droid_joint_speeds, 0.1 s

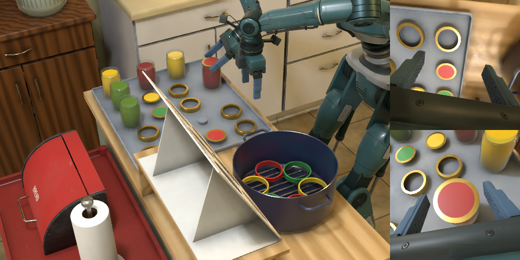R joints 85 45 -101 119 28 -83 -82, 531 -198 106, 75 -20 -64, -25 -97 1, 82. L joints 118 15 -126 75 -56 73 38, 540 101 175, 1 1 -100, 15 99 1, 87. Torso joints 430. Base. Camera 1271 1411 1141, -31 -74 -60, -91 41 -5

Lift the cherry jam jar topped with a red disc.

[-0.20, -0.05, -0.22, 0.04, -0.76, -0.09, 0.34, 0.26, -0.68, -0.76, 0.10, -0.67, -0.19, -0.23, 1.86, 0.21, 0.010, 0.000, 0.000, 0.00]
